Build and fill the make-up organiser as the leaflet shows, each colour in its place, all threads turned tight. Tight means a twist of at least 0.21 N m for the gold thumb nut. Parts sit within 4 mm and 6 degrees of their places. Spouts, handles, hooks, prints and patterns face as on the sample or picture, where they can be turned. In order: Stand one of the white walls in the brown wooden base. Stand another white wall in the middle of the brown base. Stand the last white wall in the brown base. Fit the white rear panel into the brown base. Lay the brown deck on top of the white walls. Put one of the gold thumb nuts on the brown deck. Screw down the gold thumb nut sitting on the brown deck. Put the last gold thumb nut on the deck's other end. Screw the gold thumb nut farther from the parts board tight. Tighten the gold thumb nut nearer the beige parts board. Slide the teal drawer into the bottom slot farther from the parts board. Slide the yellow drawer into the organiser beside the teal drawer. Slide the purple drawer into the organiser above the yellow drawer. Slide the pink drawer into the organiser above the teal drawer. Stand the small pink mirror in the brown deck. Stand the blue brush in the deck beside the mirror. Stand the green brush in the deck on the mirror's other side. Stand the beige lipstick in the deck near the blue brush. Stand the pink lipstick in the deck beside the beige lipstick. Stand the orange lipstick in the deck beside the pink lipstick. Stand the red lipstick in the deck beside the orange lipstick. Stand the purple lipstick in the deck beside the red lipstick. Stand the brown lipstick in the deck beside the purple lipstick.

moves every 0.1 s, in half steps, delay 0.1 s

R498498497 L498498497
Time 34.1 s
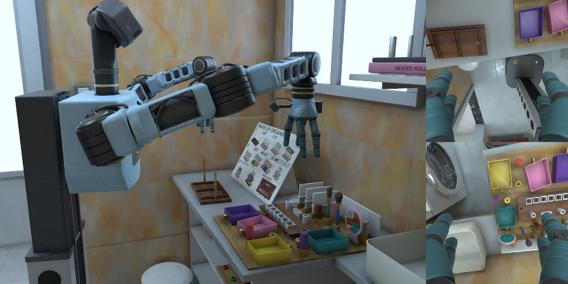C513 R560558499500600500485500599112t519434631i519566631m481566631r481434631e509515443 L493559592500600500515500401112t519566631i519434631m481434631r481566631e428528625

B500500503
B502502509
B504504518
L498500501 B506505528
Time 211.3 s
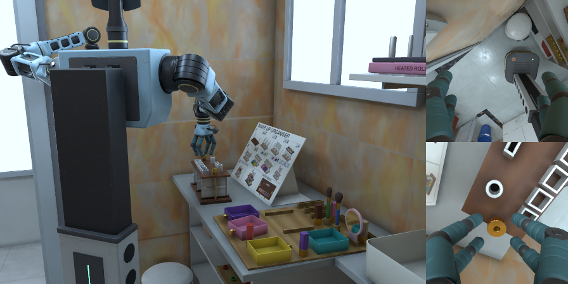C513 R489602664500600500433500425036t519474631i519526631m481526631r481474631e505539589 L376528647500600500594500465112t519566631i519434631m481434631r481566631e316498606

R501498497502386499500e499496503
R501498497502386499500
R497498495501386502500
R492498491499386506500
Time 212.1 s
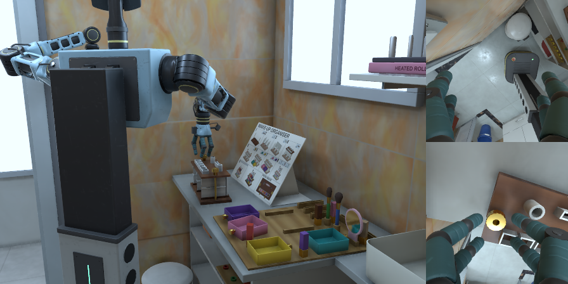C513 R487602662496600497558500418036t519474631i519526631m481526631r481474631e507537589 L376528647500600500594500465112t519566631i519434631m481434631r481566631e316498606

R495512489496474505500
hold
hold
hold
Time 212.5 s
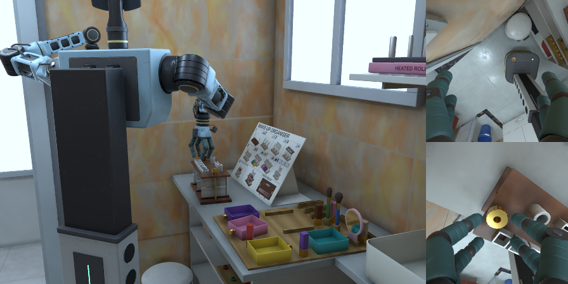C513 R486604660494600494572500430036t519474631i519526631m481526631r481474631e506537589 L376528647500600500594500465112t519566631i519434631m481434631r481566631e316498606

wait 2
R502500496t500505500i500495500m500495500r500505500
R502500496502500499500
Rt500505500i500495500m500495500r500505500
R502498496t500505500i500495500m500495500r500505500
Rt500505500i500495500m500495500r500505500
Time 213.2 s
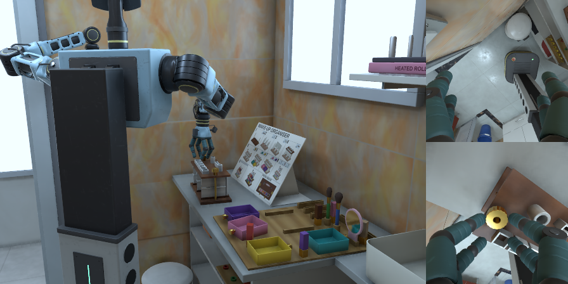C513 R486604660494600494572500430027t519479631i519522631m481522631r481478631e506538589 L376528647500600500594500465112t519566631i519434631m481434631r481566631e316498606

Rt500500499i500495500m500495500r500505500
Rt500500499i500500499m500495500r500505500
Ri500500499m500495500r500505500
Rm500495500r500505500
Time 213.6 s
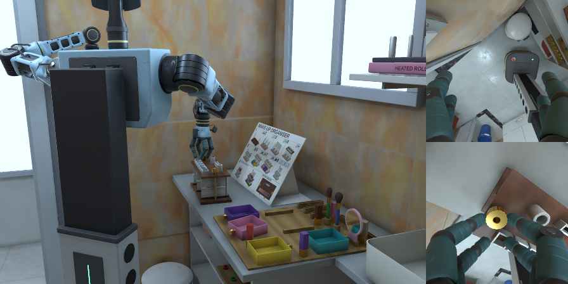C513 R486604660494600494571500430025t519479631i519520631m481517631r481483631e506538589 L376528647500600500594500465112t519566631i519434631m481434631r481566631e316498606

Rt500501500m500495500r500505500
Rm500495500r500505500
Ri500501500m500495500r500505500
Rm500495500r500505500
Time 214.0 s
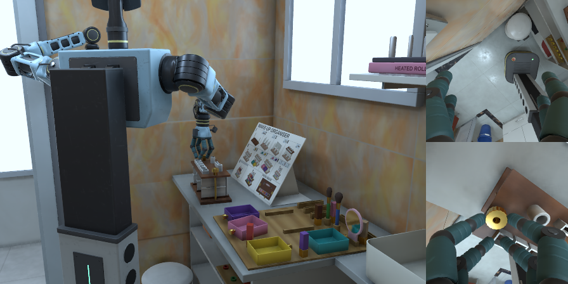C513 R486604660494600494572500430026t519479631i519521631m481511631r481489631e506538589 L376528647500600500594500465112t519566631i519434631m481434631r481566631e316498606

Rm500495500r500505500
Rt500506498i500493498m500493497r500507497
Rt500517493i500475489m500478486r500522486
Rt500527487i500462479m500466474r500534474
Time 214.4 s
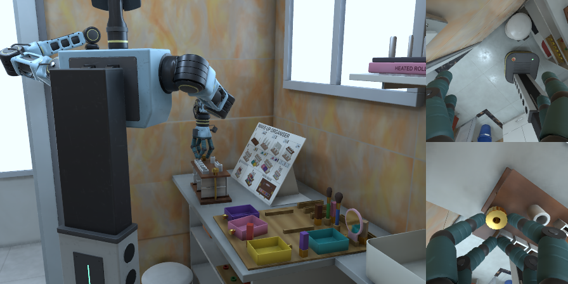C513 R486604660494600494572500430025t519479631i519520631m481507631r481493631e506538589 L376528647500600500594500465112t519566631i519434631m481434631r481566631e316498606

Rr500533474
hold
hold
R504496495
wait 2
Rt500528486i500462476m500465471r500535471
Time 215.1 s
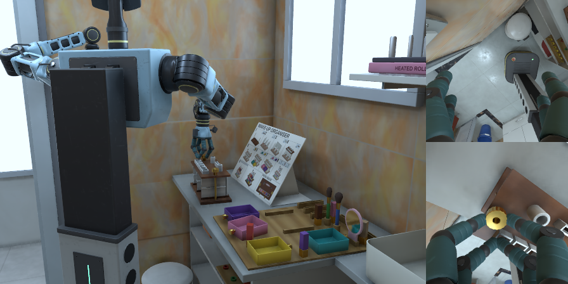C513 R486604660494600494572500430020t519482630i519517630m481505630r481495630e506538589 L376529647500600500594500465112t519566631i519434631m481434631r481566631e316498606

Rt500529485i500460474m500463469r500537469
R501496494
hold
R500496496500510500500
R499496498500526500500
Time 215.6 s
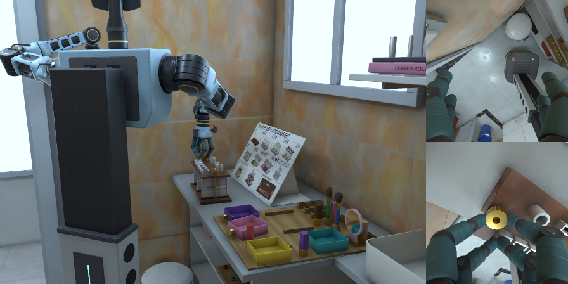C513 R486604660494600494572500430019t519482630i519517630m481505630r481495630e506538589 L376529647500600500594500465112t519566631i519434631m481434631r481566631e316498606

R497496499500540500500
R498496501500546500500
R498496501500548500500
R498496501502550499500
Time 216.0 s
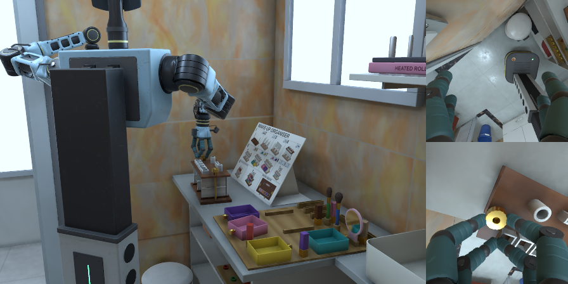C513 R485604661493600495558500418019t518482630i519517630m481505630r481495630e506538589 L376529647500600500594500465112t519566631i519434631m481434631r481566631e316498606

R498496501502552499500
R499496503502552499500
R499496503501550502500
R499496503501550502500
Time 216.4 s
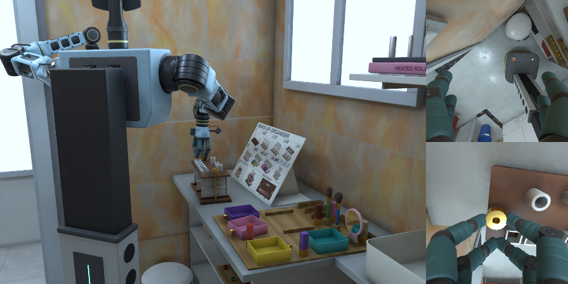C513 R485604662492600497532500405019t518482630i519517630m481505630r481495630e506539589 L376529647500600500594500465112t519566631i519434631m481434631r481566631e316498606

R501496502501550502500
R501496502500550500500e490506499
R501496502500540500500
hold
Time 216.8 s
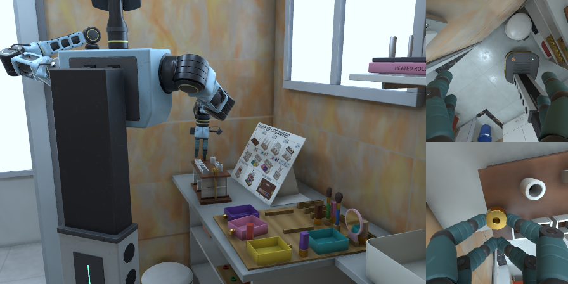C513 R485604663491600500503500400019t518482630i519517630m481505630r481495630e506539588 L376528647500600500594500465112t519566631i519434631m481434631r481566631e316498606

R501496497502510499500
R501496494502504499500
hold
hold
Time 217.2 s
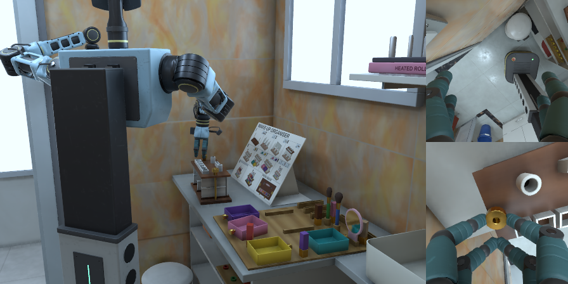C513 R485604664491600501492501400019t518482630i519517630m481505630r481495630e505540588 L376529647500600500594500465112t519566631i519434631m481434631r481566631e316498606

hold
R501496497500516500500
R503496501500532500500
R504496502500546500500
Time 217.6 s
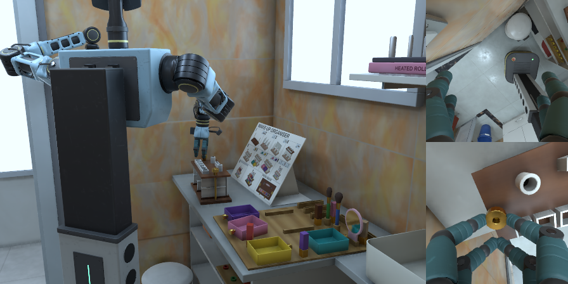C513 R485604664491600502488500401019t518482630i519517630m481505630r481495630e505540588 L376529647500600500594500465112t519566631i519434631m481434631r481566631e316498606

R504496502500550500500
R504496502500550500500
R504496502500550500500
R504496502500550500500
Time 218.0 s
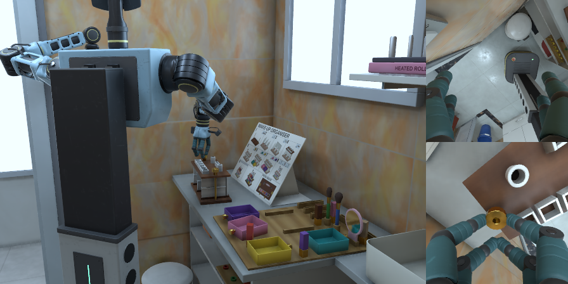C513 R485604665492600503461500408019t518482630i519517630m481505630r481495630e505540588 L376529647500600500594500465112t519566631i519434631m481434631r481566631e316498606

R506496501502550499500
R506496501502550499500
R506496501500550500500
R506496501500546500500
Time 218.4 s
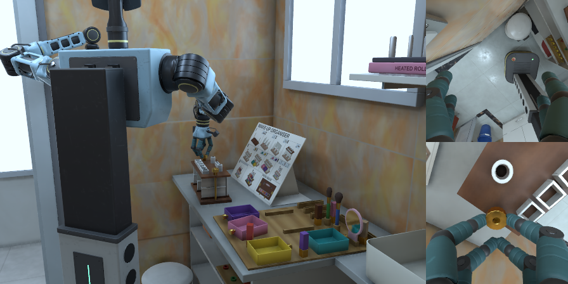C513 R486604666494600506436500424019t518482630i519517630m481505630r481495630e505541588 L376529647500600500594500465112t519566631i519434631m481434631r481566631e316498606

R506496498500540500500
R505496497500530500500
R502496496500520500500
R502496496
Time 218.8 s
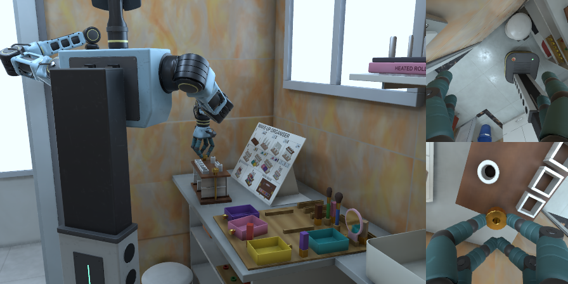C513 R487604667495600507420500440019t518482630i519517630m481505630r481495630e504541588 L376529647500600500594500465112t519566631i519434631m481434631r481566631e316498606

hold
hold
R502496496500516500500
R505496497500534500500
